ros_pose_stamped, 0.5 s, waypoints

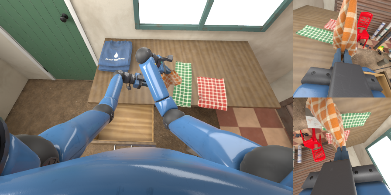R 596 -101 1120, 25 -61 -75, 97 17 19, 4. L 596 -8 979, 2 -92 -39, -100 -2 0, 12. Base. Camera 95 3 1714, 47 2 -88, 4 -100 0
right_pose: {position: {x: 0.5958, y: -0.1013, z: 1.1196}, orientation: {x: 0.627, y: 0.694, z: -0.153, w: 0.319}}
right_gripper: {position: 0.0035}
left_pose: {position: {x: 0.5961, y: -0.0079, z: 0.9787}, orientation: {x: 0.595, y: -0.582, z: 0.397, w: 0.387}}
left_gripper: {position: 0.0115}
base: {forward: 0.0000, left: 0.0000, turn_left: 0.000}

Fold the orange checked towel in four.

right_pose: {position: {x: 0.5950, y: -0.1007, z: 1.1196}, orientation: {x: 0.625, y: 0.693, z: -0.157, w: 0.322}}
right_gripper: {position: 0.0016}
left_pose: {position: {x: 0.5947, y: -0.0098, z: 0.9764}, orientation: {x: 0.592, y: -0.579, z: 0.400, w: 0.392}}
left_gripper: {position: 0.0064}
base: {forward: -0.0001, left: 0.0000, turn_left: 0.000}
